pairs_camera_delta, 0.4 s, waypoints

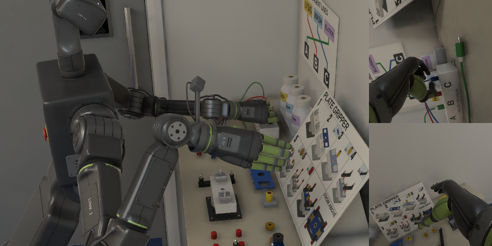R 166 45 1246, 53 14 84, 82 17 -54, 96, tips 15 -12 123, 21 106 124, 4 106 125, -13 107 122, -28 104 102. L 279 -17 1941, 55 3 84, -83 -6 55, 11, tips 17 -28 106, 17 -66 108, 7 -43 74, -10 -41 65, -22 -39 59. Base. Camera 967, -6 -89 -46

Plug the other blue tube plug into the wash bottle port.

R: position x=+0 y=+0 z=+0 rotation rx=+0.0 ry=+0.0 rz=-0.1 | L: position x=-64 y=+23 z=-37 rotation rx=-25.4 ry=-8.6 rz=+5.2 grip=+1 thumb thumb_x=+0 thumb_y=+0 thumb_z=+0 index index_x=+0 index_y=+0 index_z=+0 middle middle_x=+0 middle_y=+0 middle_z=+0 ring ring_x=+0 ring_y=+1 ring_z=+1 little little_x=+0 little_y=+0 little_z=-1 | base forward=+0 left=+0 turn_left=+0.0
